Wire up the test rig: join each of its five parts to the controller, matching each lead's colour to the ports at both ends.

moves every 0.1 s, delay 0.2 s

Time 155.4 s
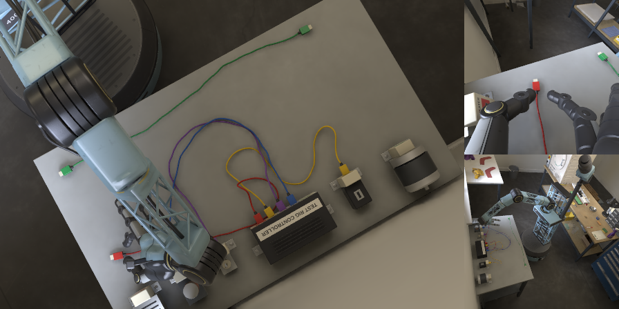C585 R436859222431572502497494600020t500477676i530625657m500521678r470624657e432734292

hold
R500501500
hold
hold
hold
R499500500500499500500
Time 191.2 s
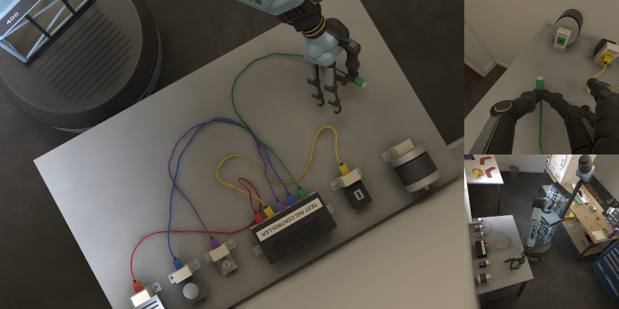C585 R577855329553571453434499424000t500490677i530594676m500507680r470594677e467715356

R530506467501520500500
R530507467501518500500
R526506468501515500500t500531481i500499500m500452466
R521505471501509500500t500527485i500498501m500459473r500499500
R515502477500505499500t500529483i500499500m500455469
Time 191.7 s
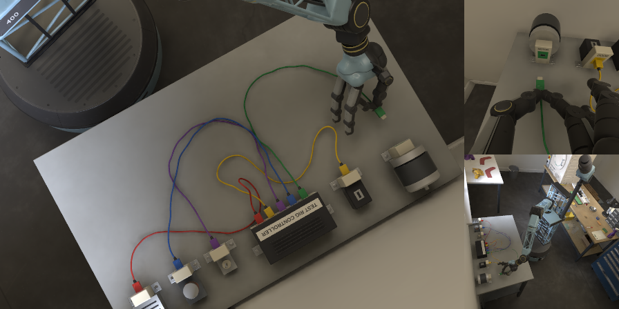C585 R591858312534572440413499450000t500490677i530594676m500507680r470594677e477735354

R509501484t500526485m500459473
R505501493t500523488m500463478
R502499497t500519491i500499501m500470484r500499501
Rt500517492i500500501m500472485r500500501
R500500500r500501500
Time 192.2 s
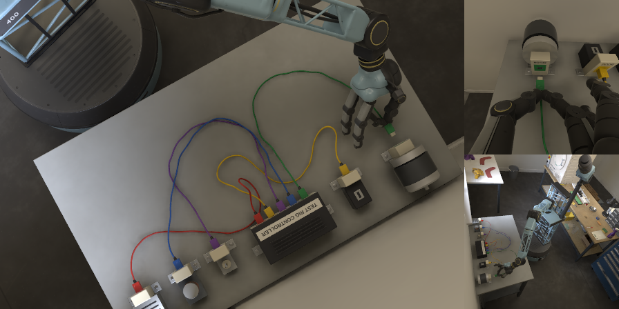C585 R596859305532572438411500454000t500490677i530593677m500507680r470593677e479742351

Ri500501499
R500500500
hold
hold
R501500498
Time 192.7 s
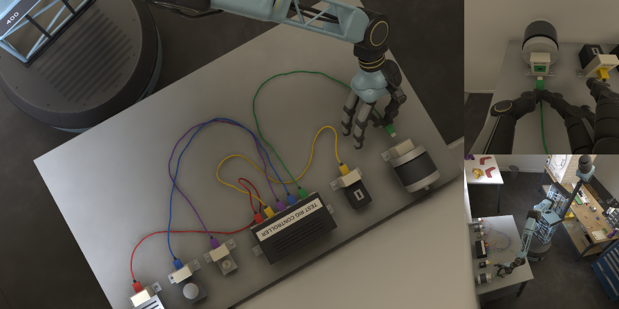C585 R596859305532572438411500454000t500490677i530594676m500507680r470594677e479742351

R503500496500501500500
R505500494
R505500493500502500500r500501499
R505499493
R504499494
R503499495
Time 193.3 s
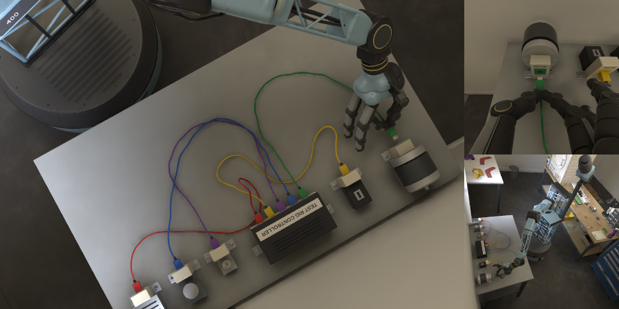C585 R597859302531572438410500456000t500490677i530594676m500507680r470594676e479745350

R502500495
R502500495
R502500495
R502500496497500498500
R501500496494500497500t500519490i500501500m500470483
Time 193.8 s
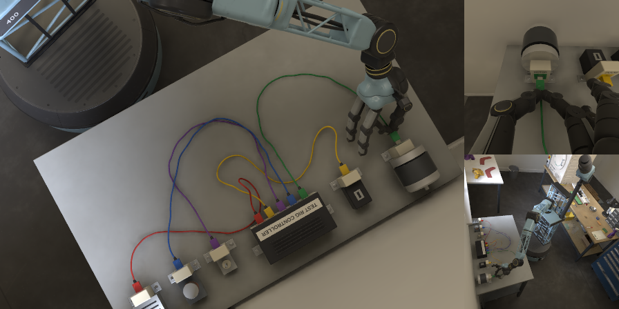C585 R599859300531572438410500456000t500490677i530594676m500507680r470595676e480747349

R501502497491500496500t500522489m500465480
R502502496490500495500t500525486m500461475
R503502494490500494500t500528484m500457471e508507521
R504501493491500495500t500530482m500453467
R505500491493500497500t500533480m500450463
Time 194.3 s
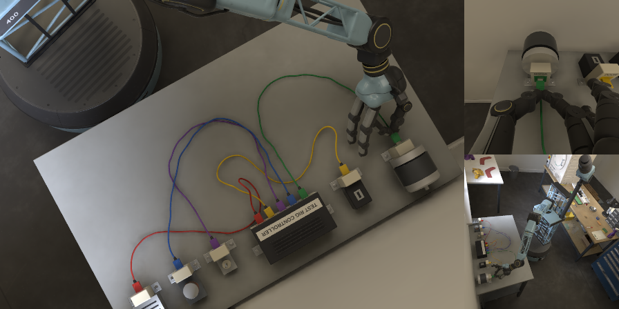C585 R599859300534564431410500456000t500490677i530595676m500508680r470595676e481748354

R506499488
R507499486
R507499485
R506500486
R506501487
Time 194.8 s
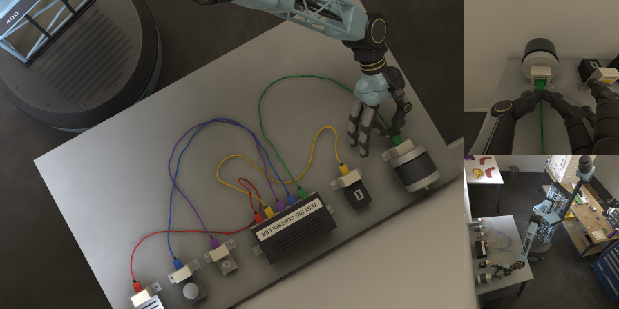C585 R600859298536557426410499456000t500490676i530595676m500508680r470595676e483750359

R504501491
R503500496
R501500499
R499500501500500499500
R498499500
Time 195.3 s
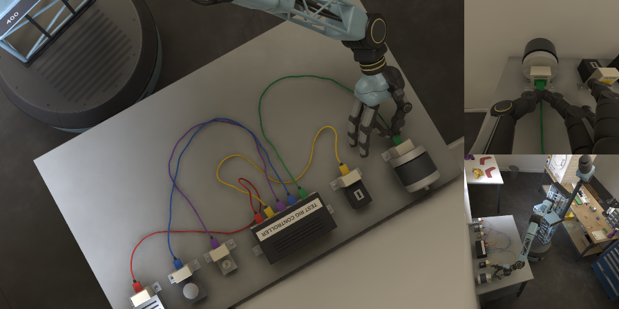C585 R600859298536556426410499456000t500490676i530595676m500508680r470595676e483750359

hold
R499499501
hold
hold
R500499498t500528483i500502499m500455468r500503499
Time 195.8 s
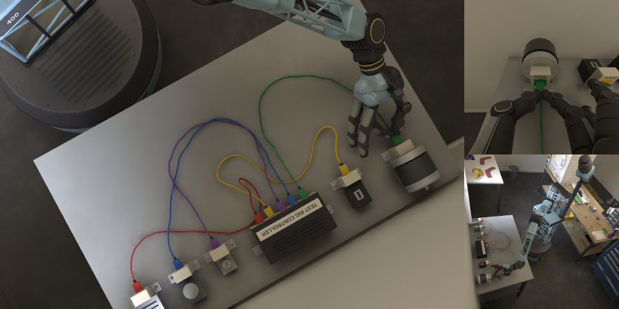C585 R600859298537556426410500456000t500490676i530595676m500508680r470595676e483749359

R500499497t500507493i500514493m500481486r500513494
R500499498t500482499i500524486m500515497r500522488
R500499500t500475500i500522486m500528499r500517490
R498497504t500470501i500516487m500528501r500514490
R496496508t500482501i500507494r500509493
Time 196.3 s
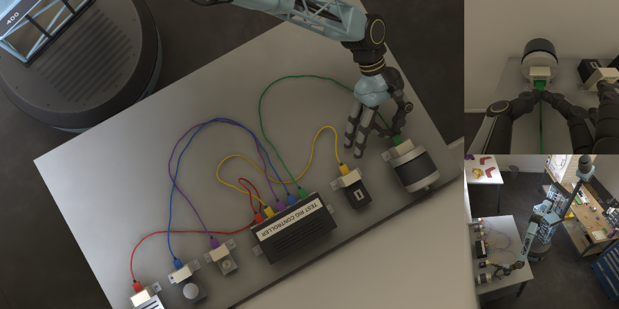C585 R600859298537556426410500456016t500479675i530616664m500518677r470614666e483749359

R496492511t500493500i500505496r500508493
R496488514501500500500m500502500
R494482519502500501500r500504496
R490477525504500502500
R484471531508500504500r500504496
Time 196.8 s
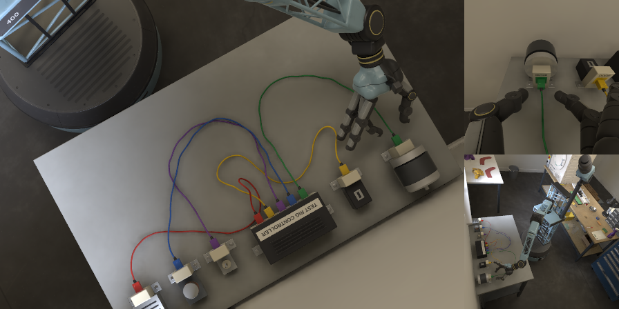C585 R598855304537557426410500455050t500462676i530624658m500536678r470622660e482743361

R478469534510501505500
R475468535510501505500
R475469537508500505500e480458503
R476471535507500504500e481462505
R478472533506500504500
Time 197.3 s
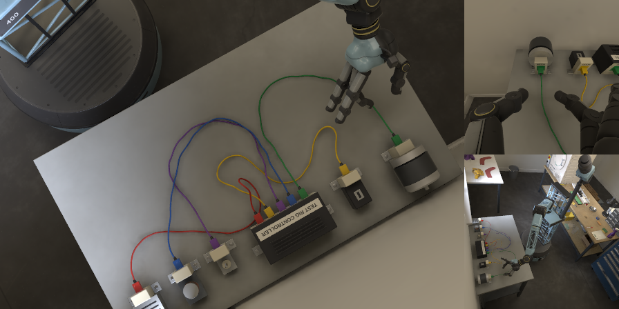C585 R589842319533568434410501456050t500462676i530625657m500536678r470621660e475726361

R482478527505500503500
R487483521
R491490514502501501500
R495493508
R498497503
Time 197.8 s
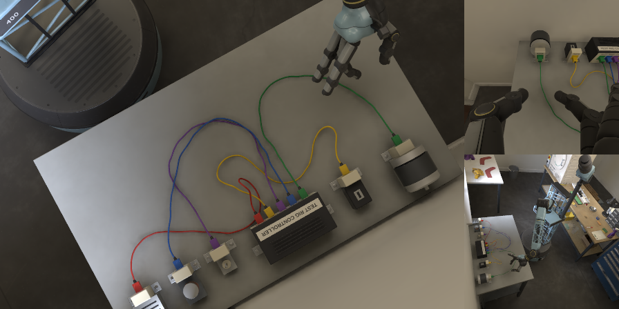C585 R580830334531574440411501455050t500462676i530625657m500536678r470621660e466710364

R499498501
hold
hold
hold
hold
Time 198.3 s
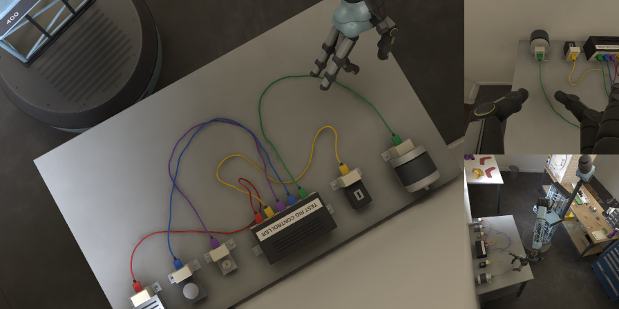C585 R579829335530574440410500456050t500462676i530625657m500536678r470621660e465709364

hold
hold
hold
hold
hold
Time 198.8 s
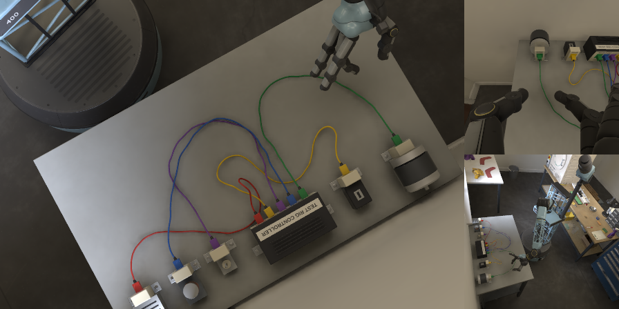C585 R579829335530574440410500456050t500462676i530625657m500536678r470621660e465709364

hold
hold
hold
hold
hold
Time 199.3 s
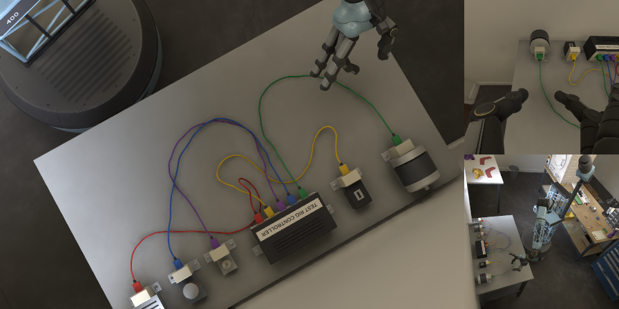C585 R579829335530574440410500456050t500462676i530625657m500536678r470621660e465709364

done
